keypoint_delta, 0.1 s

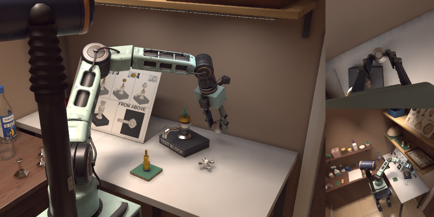R 211 603 1258, 27 91 32, 76 0 -65, 51. Base. Camera 689, 0 39 92, 100 0 0

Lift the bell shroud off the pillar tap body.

R503534500510500495495500507 B500500500
